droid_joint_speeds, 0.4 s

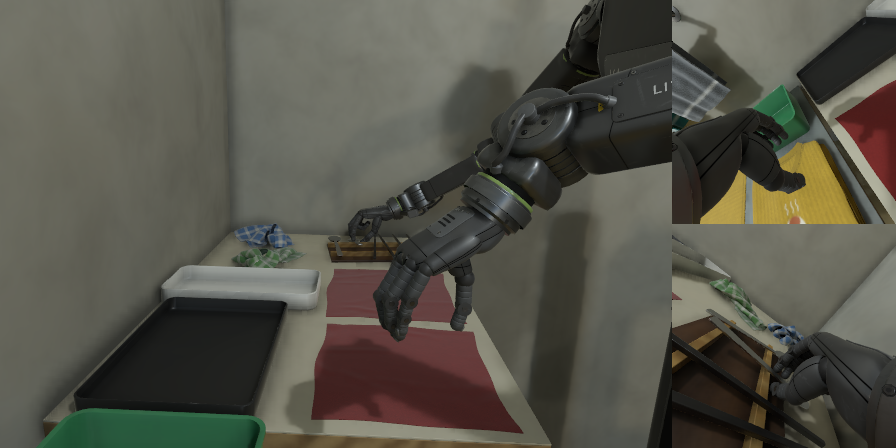R joints 19 38 -16 33 142 -30 -102, 534 -490 23, 42 12 -90, 91 0 42, 12, tips 12 27 104, 20 52 106, 5 52 105, -8 34 56, -18 33 50. L joints 28 73 -57 114 29 -53 67, 462 345 172, 0 0 -100, -98 -17 0, 50, tips 12 -8 104, 18 -71 106, 3 -71 105, -10 -71 102, -23 -73 92. Torso joints 931. Base. Camera 529 789 373, 5 -97 -24, -100 -6 2

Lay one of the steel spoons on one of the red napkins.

[0.06, 0.04, -0.14, -0.02, -0.07, 0.02, 0.17, 0.83, 0.000, 0.000, 0.000, 0.000, 0.000, 0.000, 0.000, 0.000, 0.000, 0.000, 0.000, 0.000, 0.000, 0.000, 0.000, 0.00, 0.00, 0.00, 0.00, 0.00, 0.00, 0.00, 0.38, 0.000, 0.000, 0.000, 0.000, 0.000, 0.000, 0.000, 0.000, 0.000, 0.000, 0.000, 0.000, 0.000, 0.000, 0.000, 0.000, 0.000, 0.000, 0.000]
